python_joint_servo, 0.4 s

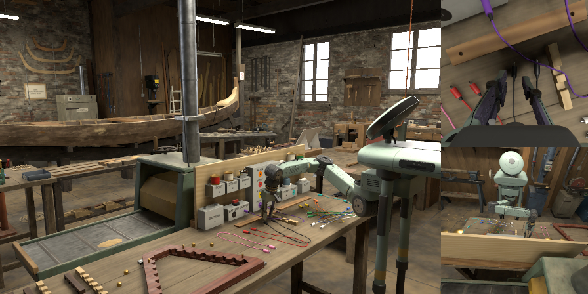R joints 29 109 -82 111 97 -93 103, 664 203 61, 22 -8 -97, -33 -94 0, 30. Torso joints 588. Base. Camera -392 1554 698, 71 -68 -16, -70 -72 -2
arm.servo_j([0.504, 1.902, -1.435, 1.946, 1.702, -1.625, 1.793])
arm.gripper.move(0.030)
torso.move(0.588)
base.move(0.000, 0.000, 0.000)

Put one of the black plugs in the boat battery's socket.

arm.servo_j([0.495, 1.879, -1.468, 1.957, 1.668, -1.608, 1.824])
